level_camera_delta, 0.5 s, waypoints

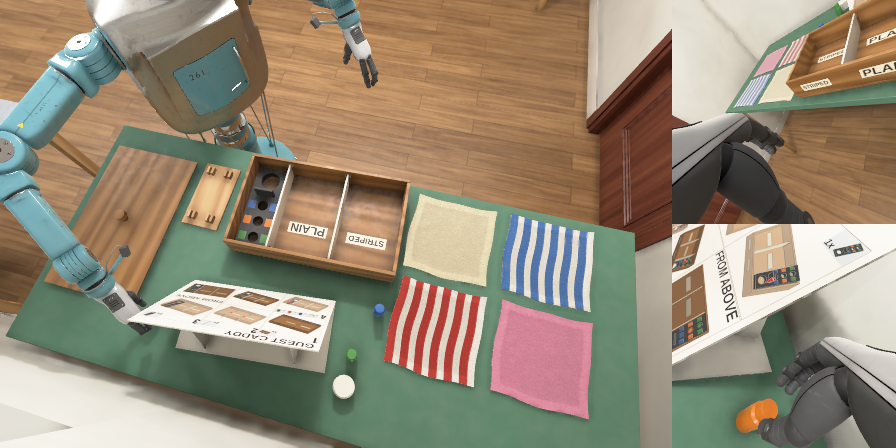R -545 976 147, 1 100 0, 54 0 -84, 42, tips 15 19 125, 21 75 125, 4 76 125. L 30 884 856, 0 100 0, -61 0 79, 96, tips 15 12 123, 21 -106 124, 4 -106 125. Base. Camera 1063, -4 93 37, 100 4 0

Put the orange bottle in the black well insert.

R499522501500500501496t500501500i500498500m500497500
